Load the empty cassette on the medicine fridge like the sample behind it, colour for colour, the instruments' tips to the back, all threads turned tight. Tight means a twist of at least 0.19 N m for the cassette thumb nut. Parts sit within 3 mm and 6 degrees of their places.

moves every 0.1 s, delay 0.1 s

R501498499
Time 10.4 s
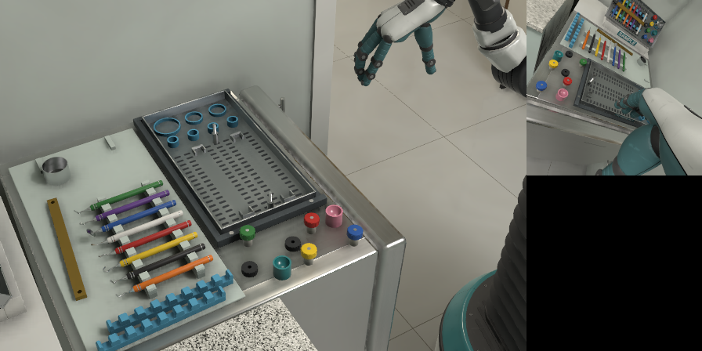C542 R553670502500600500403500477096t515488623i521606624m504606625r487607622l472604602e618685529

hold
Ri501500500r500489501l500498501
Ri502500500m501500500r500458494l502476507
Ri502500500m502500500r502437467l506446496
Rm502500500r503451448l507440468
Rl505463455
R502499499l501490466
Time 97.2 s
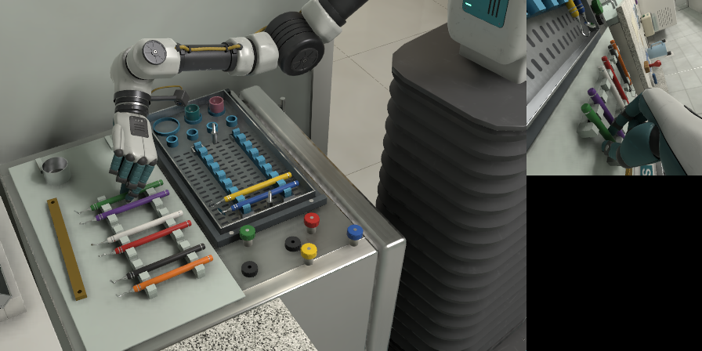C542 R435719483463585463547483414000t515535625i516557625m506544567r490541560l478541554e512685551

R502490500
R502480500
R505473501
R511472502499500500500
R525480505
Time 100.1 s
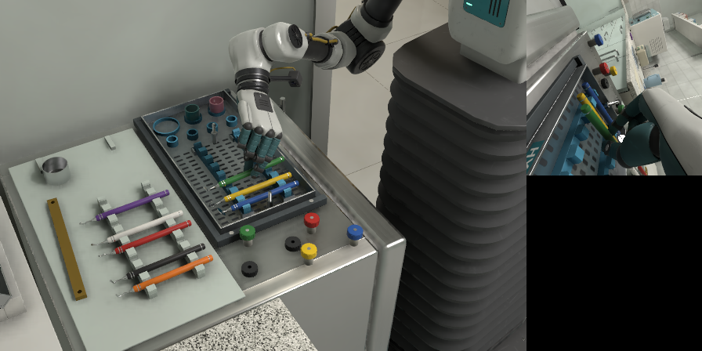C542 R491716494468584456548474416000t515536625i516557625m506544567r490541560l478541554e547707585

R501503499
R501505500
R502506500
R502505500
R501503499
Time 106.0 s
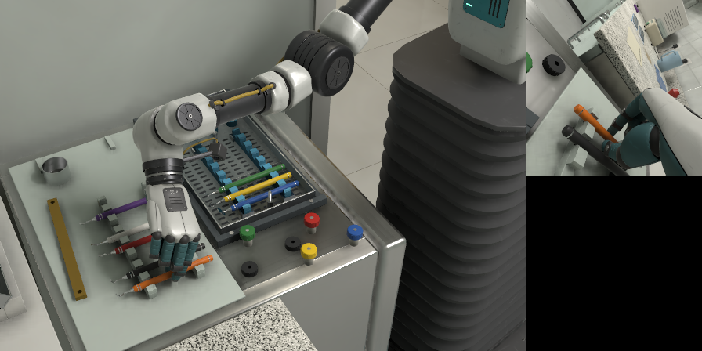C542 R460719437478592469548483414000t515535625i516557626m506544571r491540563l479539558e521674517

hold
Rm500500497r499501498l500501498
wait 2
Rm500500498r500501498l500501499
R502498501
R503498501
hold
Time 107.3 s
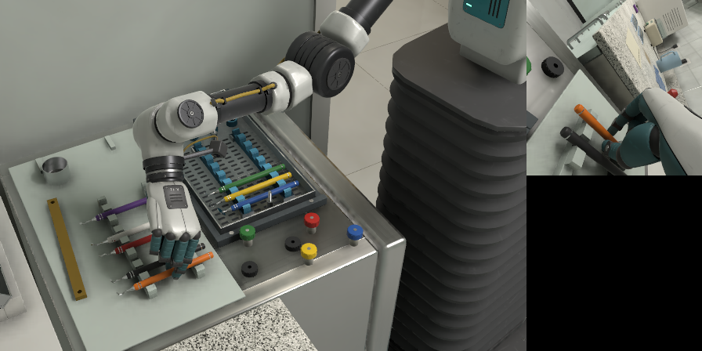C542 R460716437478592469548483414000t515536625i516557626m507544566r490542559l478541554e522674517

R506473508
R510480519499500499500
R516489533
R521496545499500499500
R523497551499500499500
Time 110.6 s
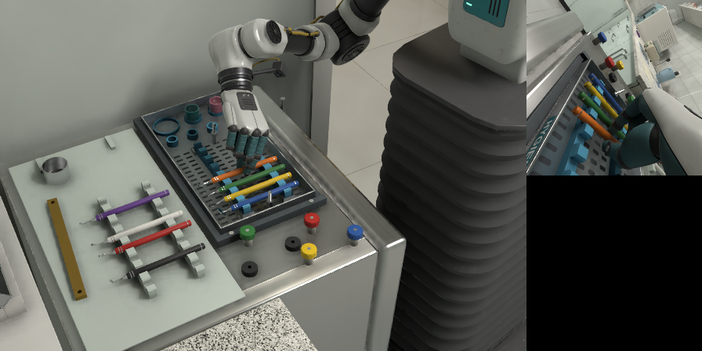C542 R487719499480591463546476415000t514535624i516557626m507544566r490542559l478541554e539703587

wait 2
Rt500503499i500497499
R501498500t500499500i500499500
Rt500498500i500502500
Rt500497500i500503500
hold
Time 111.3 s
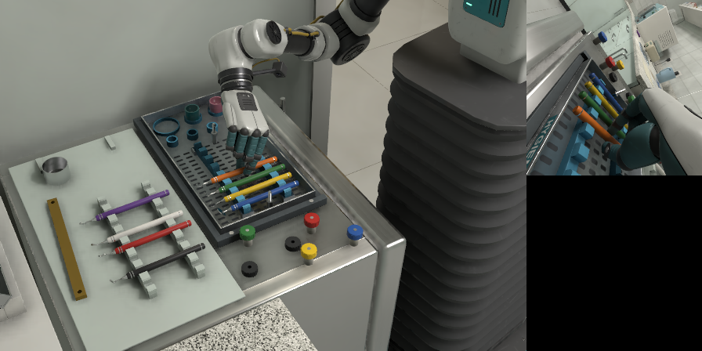C542 R487719499480591463546476415003t514533625i516559626m507544566r490542559l478541554e539703587

Rt500499500m500500501r500500501l500500501
Rt501501500m500500502r500500503l500498503
Rr500500504l500499504
R501497500m500500502l501499503
R501494500m500500502r500500502l501499502
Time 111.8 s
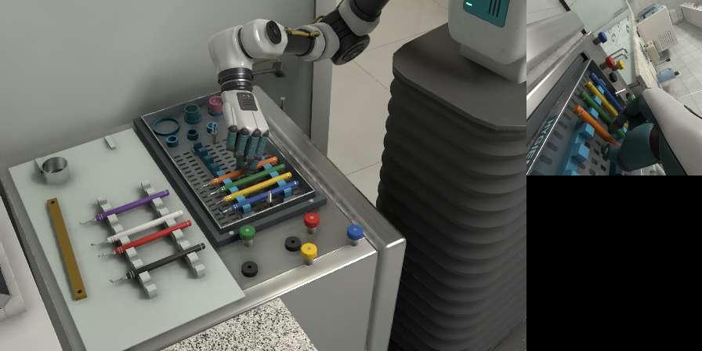C542 R487719499480591463546476415004t515533625i516561626m507544568r490541563l478540557e538703588

R501489499m500500502r500500502l500500501
R501483499m500500502l500500502
R499478497m500500502r500500502
R495476493m500500502r500499501
R488480484499499501500m500500502r500499501
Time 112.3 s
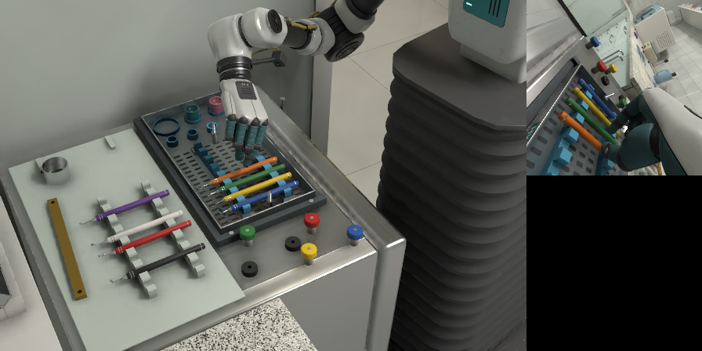C542 R486710498480591463546476415004t515533625i516561626m507544571r490541565l478539560e534701587

R478489473499498503500m499500502r500499501
R471496462500497503500
R469498455500497504500m500500502
R471498449500497505500
R474499447499497505500
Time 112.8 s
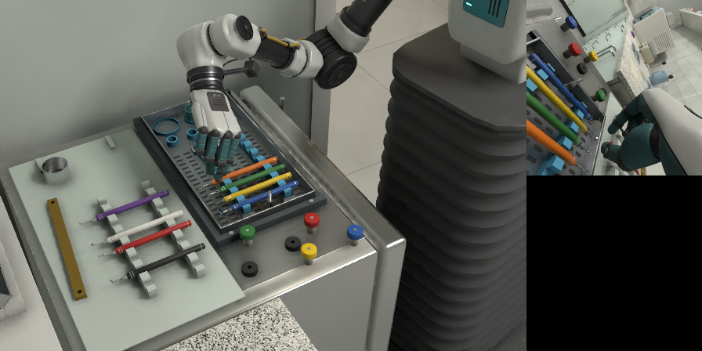C542 R472708478477589461552478417004t515533625i516561626m506544574r490540566l478539560e528700555

R479498445499497505500
R484498444500497505500
R490498444500497505500
R494498443499497505500
R497499448499497505500
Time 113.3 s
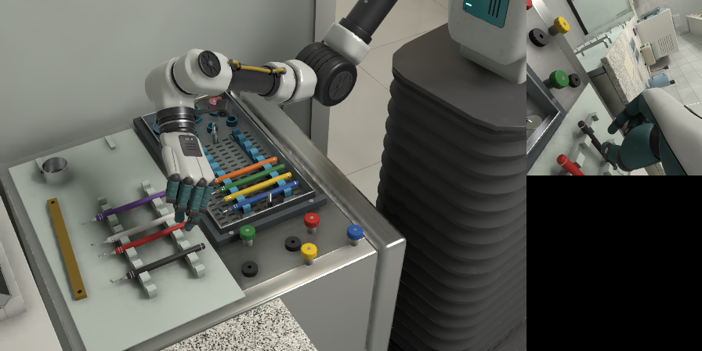C542 R464708448473587459559481421004t515533625i516561626m506544574r490540566l478539560e525686526

R500499455499498504500
R501499466499499503500
R501498477
R501498487500500502500
hold
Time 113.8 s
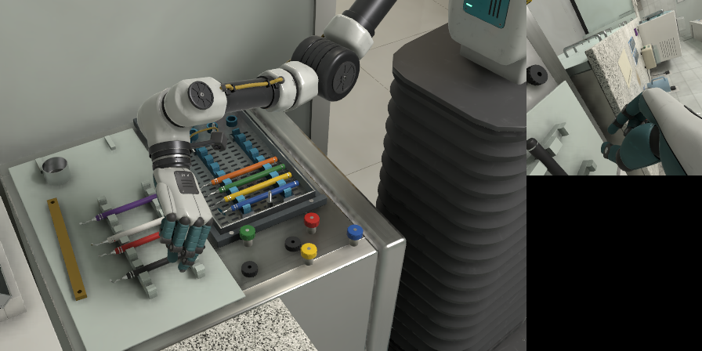C542 R463708431471585457562483423004t515533625i516561626m506544574r490540566l478539560e524675515

R501499499
hold
hold
B500500495
B500501481
B500502463
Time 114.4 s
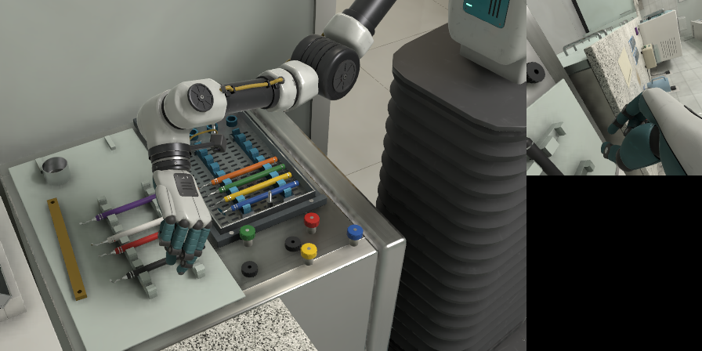C542 R462708433470585458561483423004t515533625i516561626m506544574r490540566l478539560e524675517

B500503451
B500503450
B499502460
B499501477
hold
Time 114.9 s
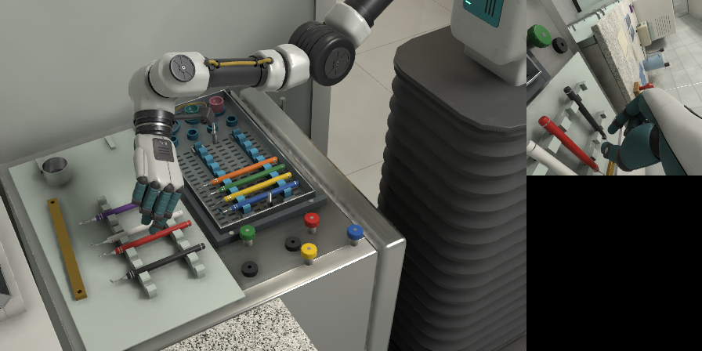C542 R449708456463585463548483414004t515533625i516561626m506544574r490540566l478539560e523675528

hold
R501499499500500500500
hold
R502498500
hold
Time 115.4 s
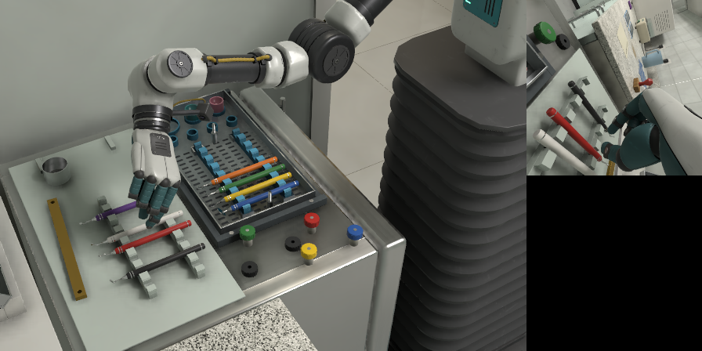C542 R449708456463585463548483414004t515533625i516561626m506544574r490540566l478539560e523675528

hold
hold
R502505501
R504513501
R505520502
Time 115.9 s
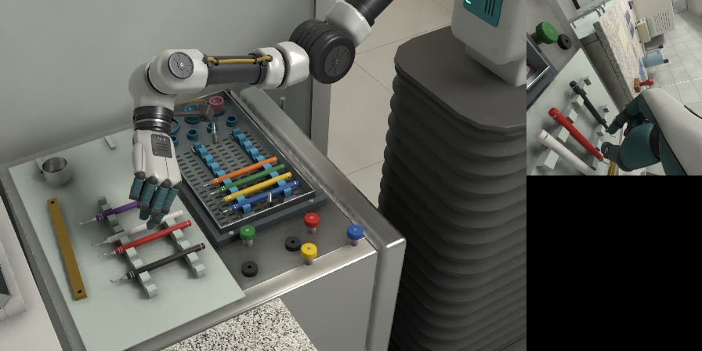C542 R449711456463585463548483414004t515533625i516561626m506544574r490540566l478539560e524676529

R505521502
R503518502
R502513501
R501507500
hold
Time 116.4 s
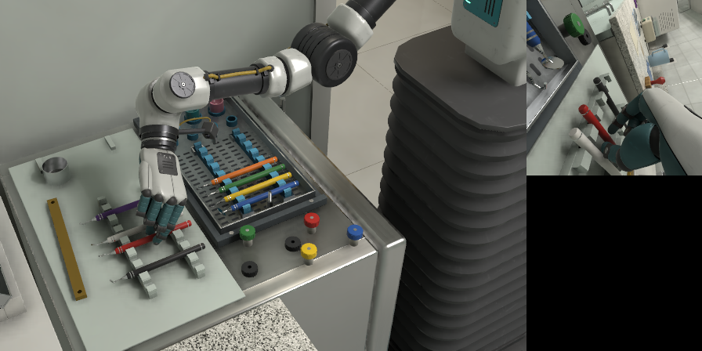C542 R450720457464585463548483414004t515533624i516561626m506544574r490540566l478539560e524678530

hold
R502498500t500505500i500494500
hold
Rt500505500i501493500
Rt500504499i501494498m500500499r500500499l500500499
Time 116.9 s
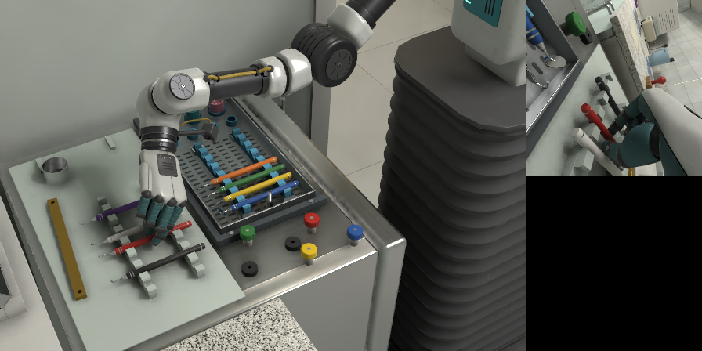C542 R450719457463585463548483414001t515535625i516558627m506544574r490540566l478539560e524678530

Rt501507498i502492497m500500497r500500497l500500497
Rt501507497i501493497l501500497
Rm500500497r500500497
Rm500500497r500500497l501501498
hold
Rm500500497r500501498l500500498
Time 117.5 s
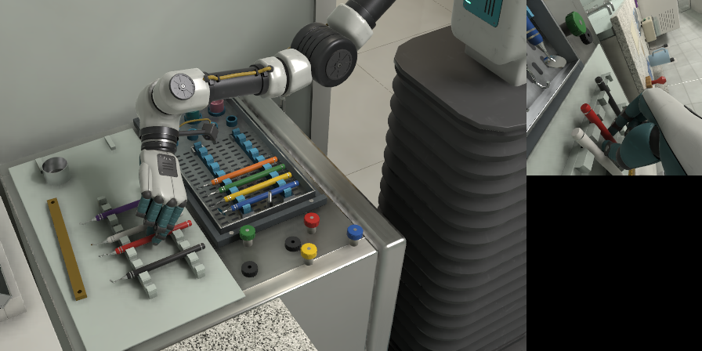C542 R450720457463585463548483414000t515535624i516557626m507544569r490540561l479540555e524678530

hold
Rm500500498r500501498l500500498
R502498500
hold
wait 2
R501489500
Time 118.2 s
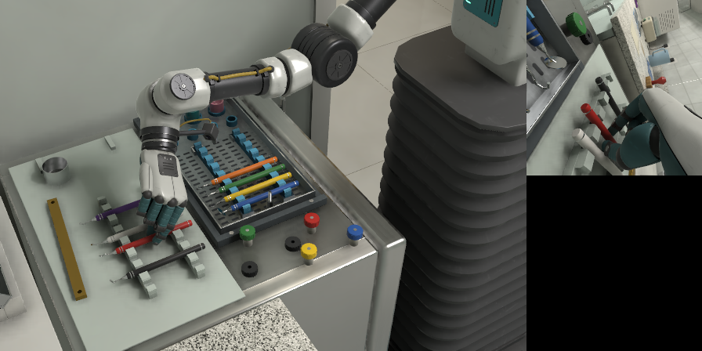C542 R450720457463585463548483414000t515535624i516557626m507544567r490541559l479540553e525678530

R502479500
R504472503
R508472508
R516480520499500499500
R525490533498500499500
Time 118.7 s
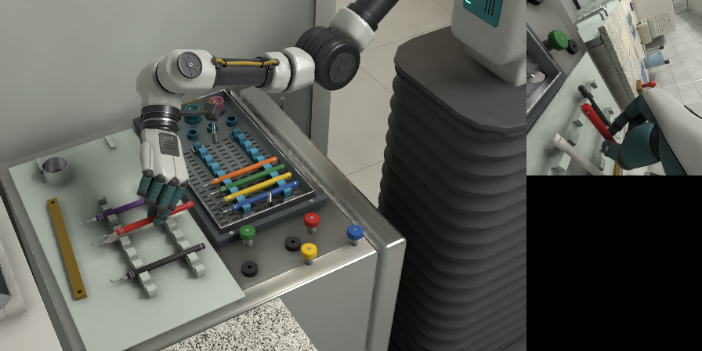C542 R453708461464585462548482414000t515535624i516557626m507544567r490541559l479540553e527683532

R532497544498500499500
R536498550498500499500
R538499551497499498500
R539500551497499498500
R538500552498499498500
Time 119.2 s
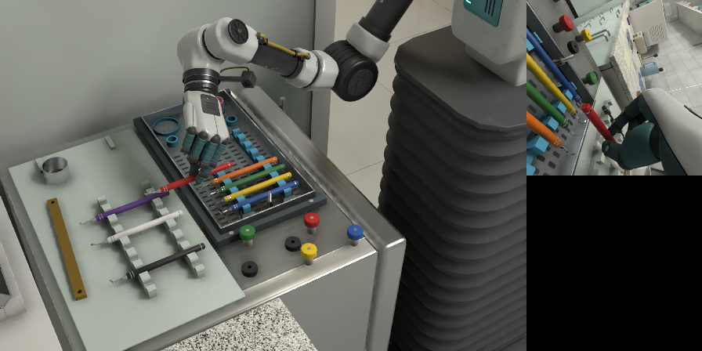C542 R471707487465584458547477415000t515535624i516557626m507544567r490541559l479540553e540702554

R537501550498499498500
R531507540498499498500
R522515528
R512518514
R504516504
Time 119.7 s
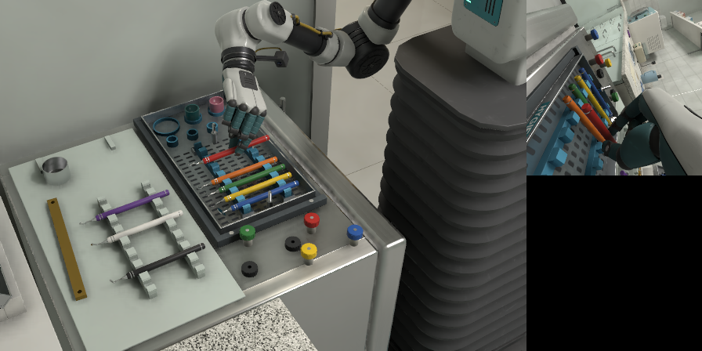C542 R485713505467583456548474416000t515535624i516557626m507544567r490541559l479540553e550707582

R501510499
hold
hold
hold
hold
R500499499499500501500
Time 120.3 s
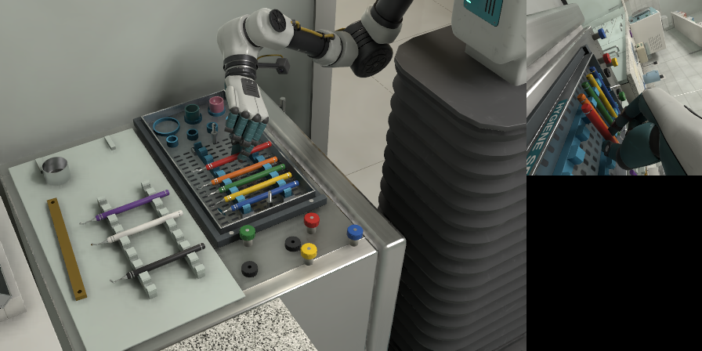C542 R485716505467584456548474416000t515535624i516557626m507544567r490541559l479540553e551707582

R500500498498499501500
R500503499
R500505499
R501506499
R502505499500500501500
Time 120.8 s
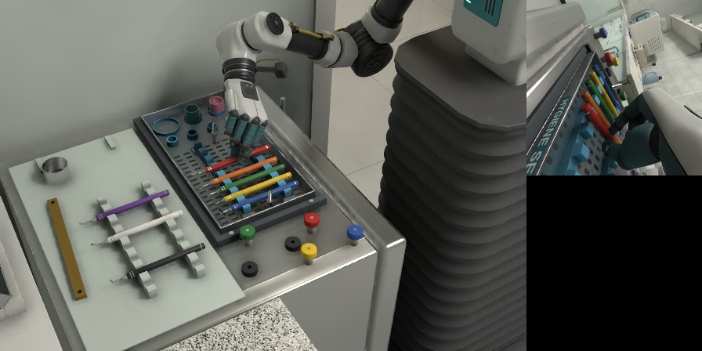C542 R484718505467583454548473417000t515535624i516557626m507544567r490541559l479540553e551708582

R501503500
hold
hold
R501498499
Rt501505499i501495498
Rt500502500i500498500
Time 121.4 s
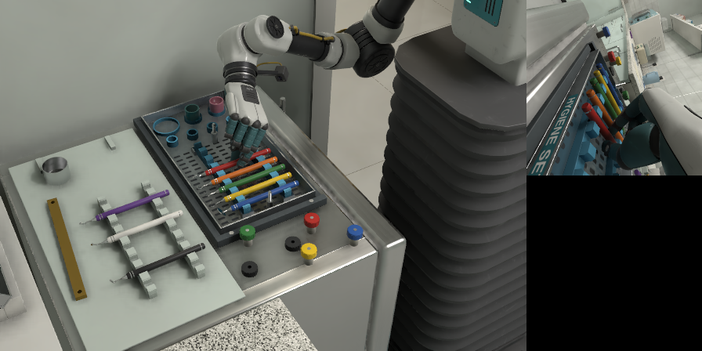C542 R484719505467582454549473417000t515535624i516557626m507544567r490541559l479540553e552708582

Rt500499500i500501500
Rt500497500i500503500
hold
hold
Rt500501500i499502500m500500502r500500502l500500502
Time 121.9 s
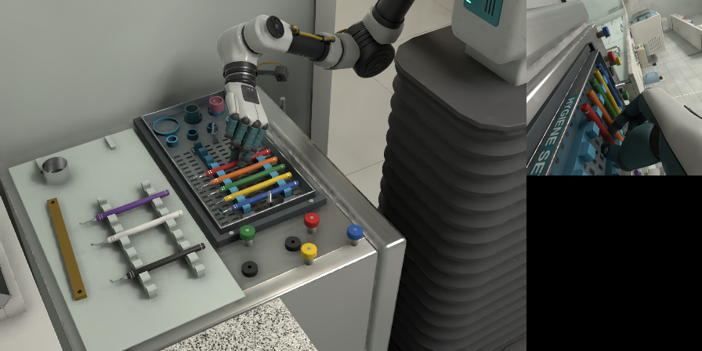C542 R484719505467582454549473417005t515532625i516560626m507544567r490541559l479540553e552708582

Rt500501500r500498503l500500503
Rm500500502r500498503l500500503
Rm500500502r500499503l500500503
R501498500m500500502
R501495500m500500502r500500502l500500502
R501491500m500500502r500500502
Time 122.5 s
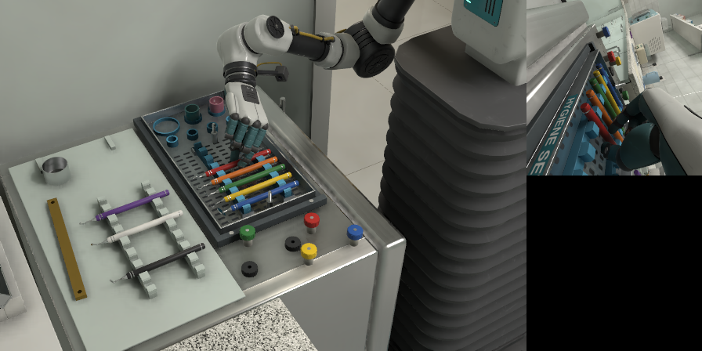C542 R484719505467582454549473417005t515533625i515562626m507544570r490539564l478540558e552708583

R501485499i500499500m500500502
R500479498m499500502r500501502l501499501
R494476495
R485476490501500500500m500500502
R471485481502501500500
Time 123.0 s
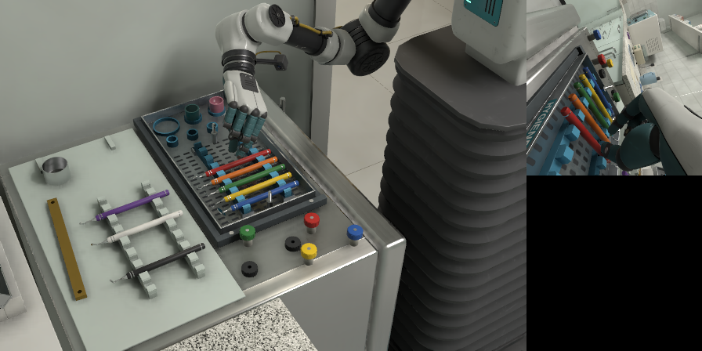C542 R482710504466582454549473417004t515533625i515561626m506544573r491540566l479539560e546706579

R458493472503501501500
R451498467503500501500
R448498465503500501500
R450498467503501502500
R452497469503501502500
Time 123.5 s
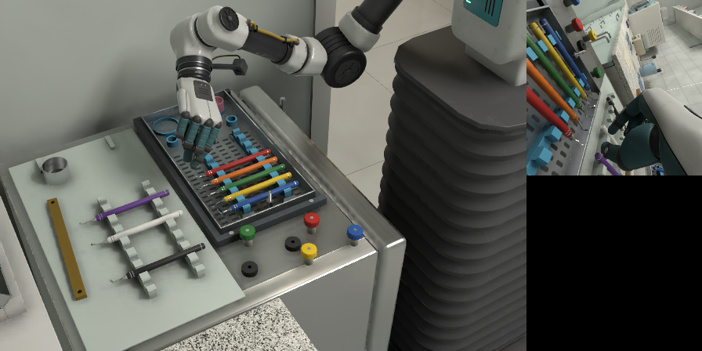C542 R459708489466584458548478415004t515533625i515561626m506544574r491540566l479539560e528694554

R458498472503501502500
R464498476503501502500
R473502482
R484508490
R494511497
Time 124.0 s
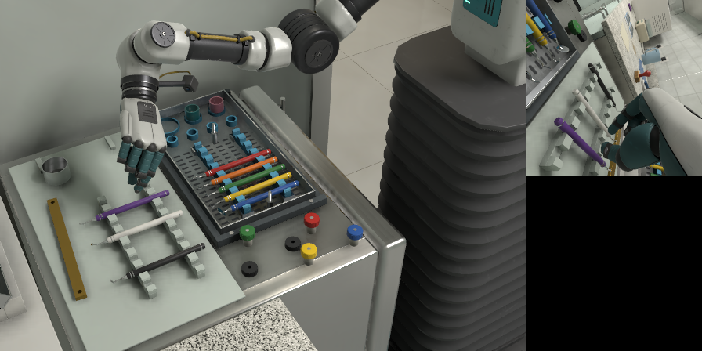C542 R439709476464585462548482414004t515533625i515561626m506544574r491540566l479539560e516674540

R500506500
hold
hold
hold
R502507502
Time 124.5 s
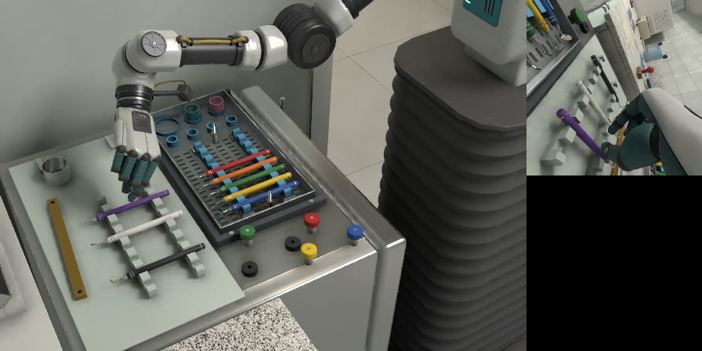C542 R438711476464585462548482414004t515533625i515561626m506544574r491540566l479539560e516674540

R503515503501500500500
R502518503
R502515501
R502508500500501501500
hold
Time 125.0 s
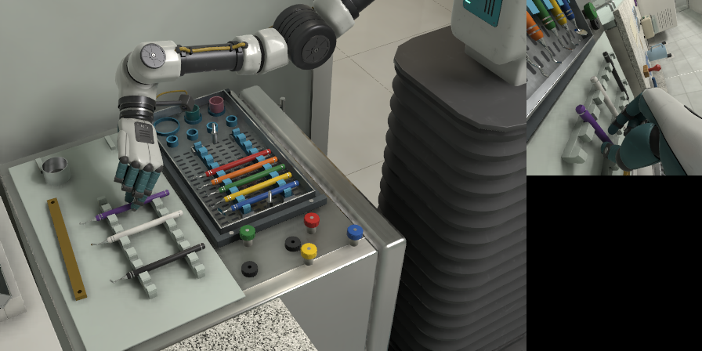C542 R439719477464586463548483414004t515533625i515561626m506544574r491540566l479539560e516676541

hold
Rt500506500i501493500
hold
Rt500506500i501492499
Rt500505498i501493497m500500499r500500499
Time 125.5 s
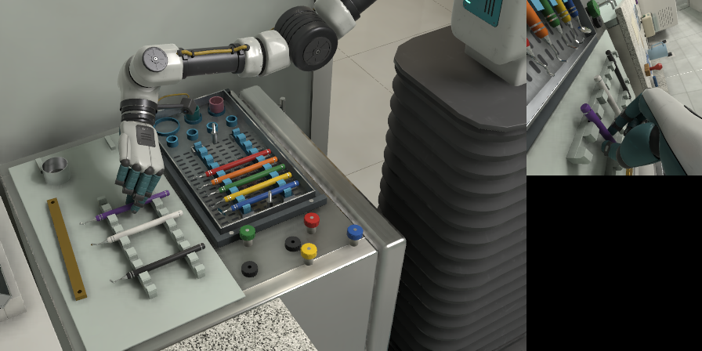C542 R439719477463585463547483414001t515535625i516558627m506544574r491540566l479539560e517676541

Rt501507497i502491497m500500497r500500497l500500498
hold
Ri501493498m500500497r500500497l500500497
Rm500500497r499500497
Rm500500497l500500498
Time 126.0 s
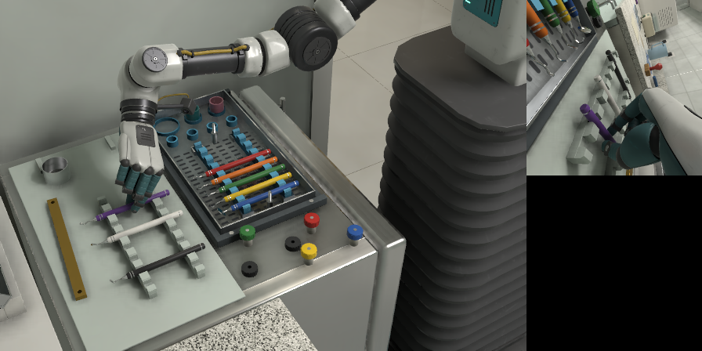C542 R439719477463585463547483414000t515535625i516557626m506544571r491540563l479539557e517676541

R501496500m500500497r500501497l500501498
R501489500
R502481500
R504475502
R508473505
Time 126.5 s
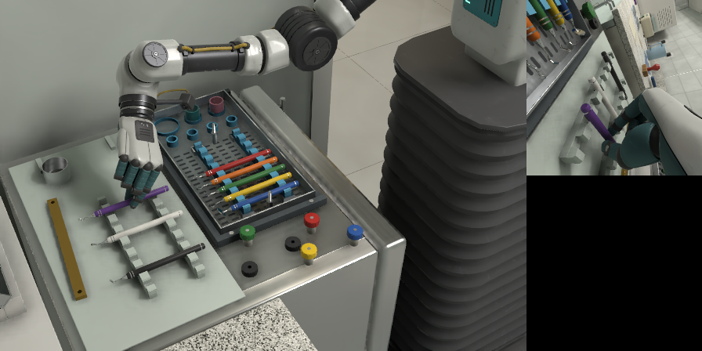C542 R439715477463585463547483413000t515535625i516557626m507544568r490541560l479540555e517677541

R518479513499500499500
R530488522498500499500
R539495529498499499500
R543497532498499499500
R546499535497499498500
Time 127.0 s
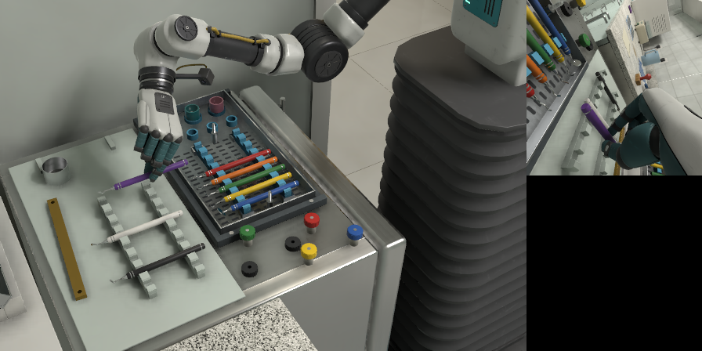C542 R452707487464585461547481414000t515535625i516557626m507544567r490541560l479540554e527693554

R548500537497500498500
R549500537497500498500
R548500536497499498500
R539506528498499498500
R529514520
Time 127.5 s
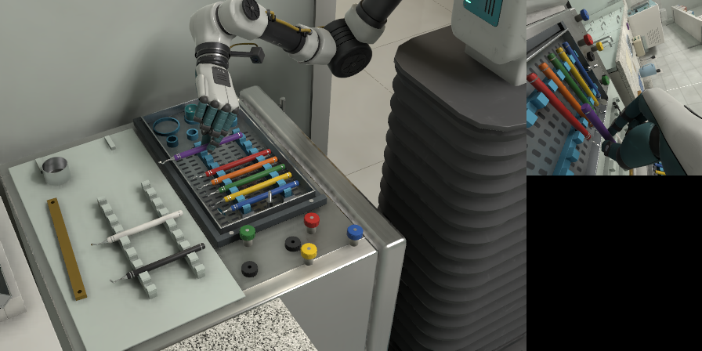C542 R476708506466583457547476415000t515535625i516557626m507544567r490541560l479540554e543703584

R516517510499500499500
R506516503
R501511499
hold
hold
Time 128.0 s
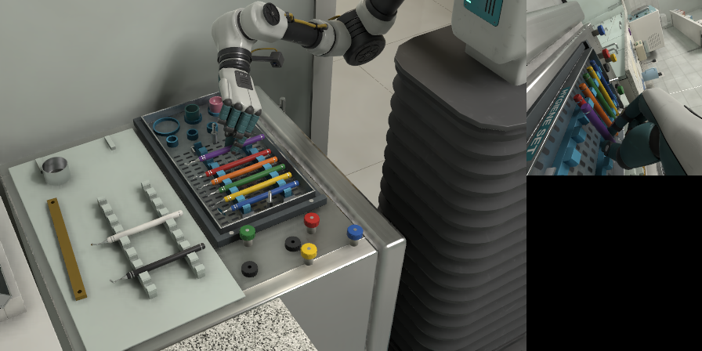C542 R481716510467583456547474415000t515535625i516557626m507544567r490541560l479540554e548705589

R501498500
hold
R500499500499499501500
R500500500
R500502500499499501500
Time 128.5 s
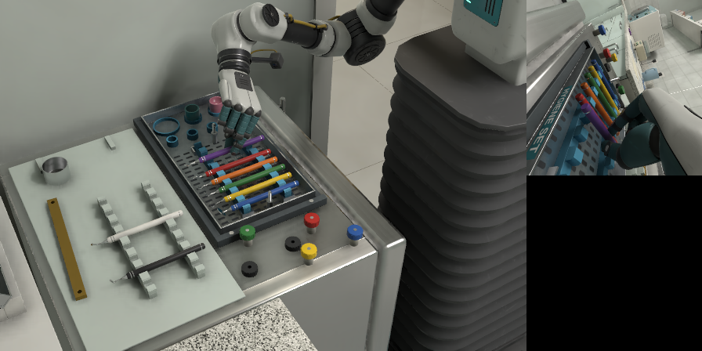C542 R481716510467583455548474416000t515535625i516557626m507544567r490541560l479540554e548704590

R501505500
R501506500
R501505499
R501503499
hold
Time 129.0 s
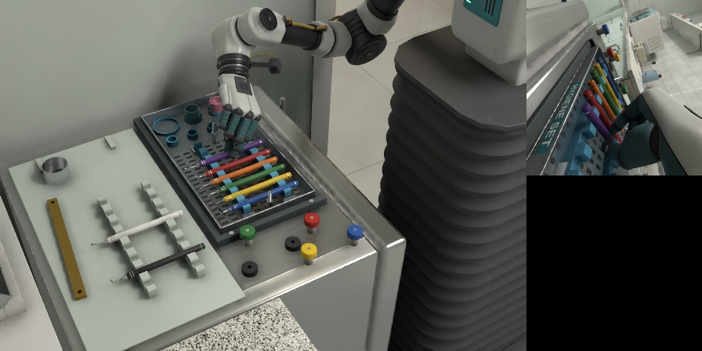C542 R481719511467582454548473417000t515535625i516557626m507544567r490541560l479540554e549705590

hold
hold
Rt501504499i501496499m500500499l500500499
Rt500501500i500499500m500500499l500500499
R501498500t500498500i500502500m500500501l500500501
Rt500496500i500503500m500500501l500500501
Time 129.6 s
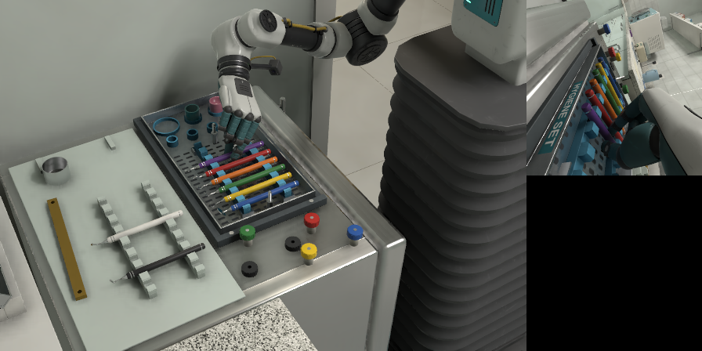C542 R481719511467582454548473417002t516534625i516558627m507544567r490541559l478540554e549705590

Ri500504500
Ri499504500r500500501
Rt499501500i499502499m500500502r500500502l500500502
Rt500502500i500500499r500500503
Rm500500502r499501503
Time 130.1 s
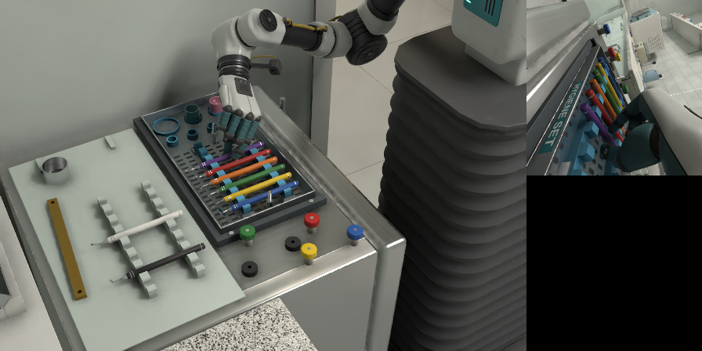C542 R481719511467582454548473417006t515532625i515561626m507544569r490541561l478540556e549705590

Rm500500502r499500503l500500502
R501497499m500500502r500500502
R501494499m500500502r500500502
R501490499m500500502r500500501l501500501
R501484500i500499500r500499501
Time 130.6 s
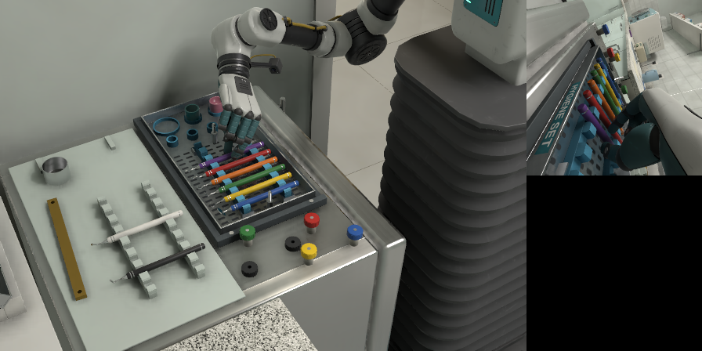C542 R481717511467582454548473417005t515533625i516561626m507544572r490541565l478540558e548705590

R500479498m500500502r500499501
R498476493l500499501
R494478483501500501500
R489487469
R485495456502500500500
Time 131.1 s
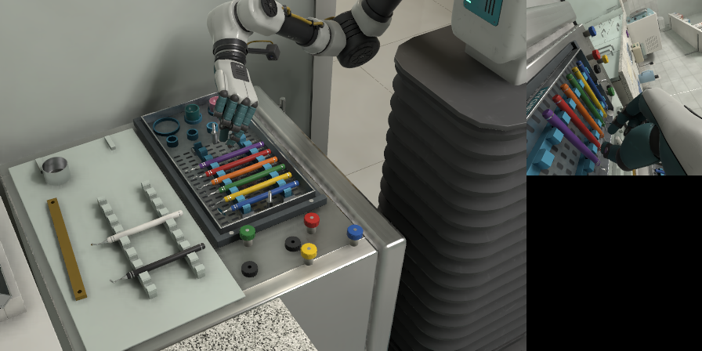C542 R478708504466582455548474416004t515533625i516560626m507544574r490540566l478539560e543704579

R482498448502500500500
R481498445502501501500
R481498444503501501500
R481498445
R480497444502500502500
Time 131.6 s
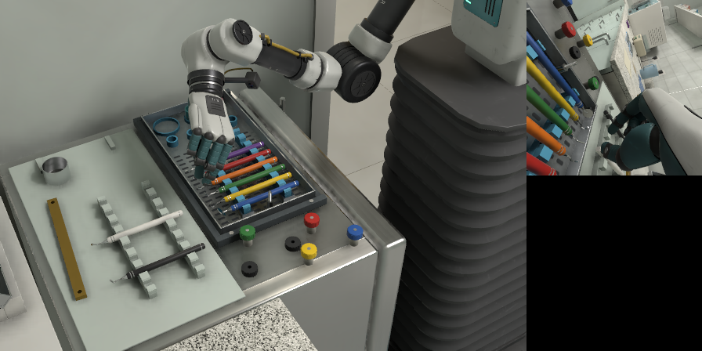C542 R468708475466584458548478415004t515533625i516560626m507544574r490540566l478539560e538697543

R480498445502501502500
R481498445502501502500
R482499450502501501500
R484499457502501501500
R487502468
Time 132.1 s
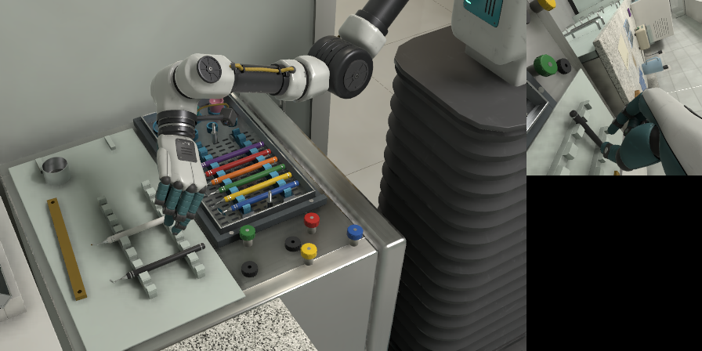C542 R458708447465586462548482414004t515533625i516560626m507544574r490540566l478539560e529677523

R494508484
R498510495500501501500
R500506500
hold
R501499501
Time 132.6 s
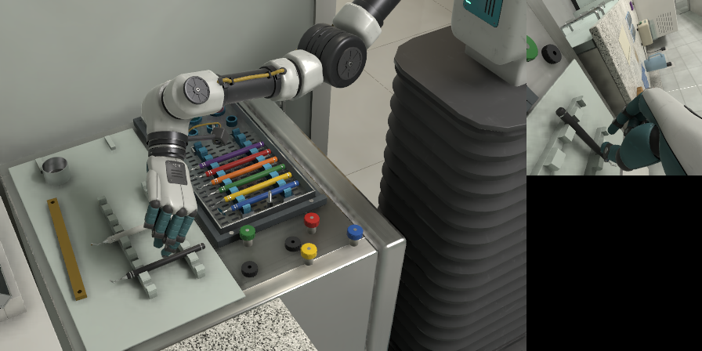C542 R456711443464585463548483414004t515533625i516560626m507544574r490540566l478539560e527672521

hold
hold
hold
R503507501
R504515502
R504518501
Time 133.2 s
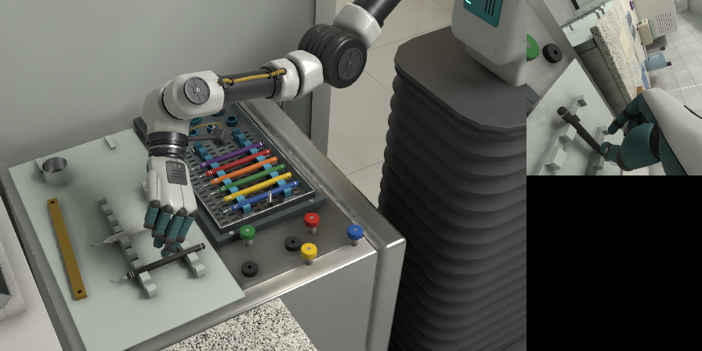C542 R456714444464585463548483414004t515533625i516560626m507544574r490540566l478539560e528674522

R502515500499500501500
R502508500
R502502500
hold
Rt499506500i500495500
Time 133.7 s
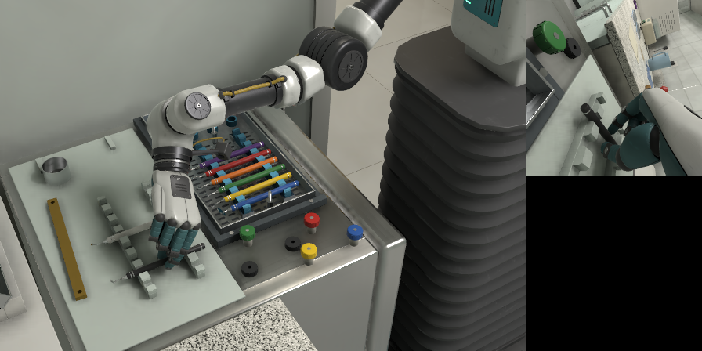C542 R457719444463585462548482414004t515533625i516560626m507544574r490540566l478539560e528675522

hold
Rt500506500i501494500
Rt501505498i501495498
Rt501507497i501493497m500500497r500500497l501500498
hold
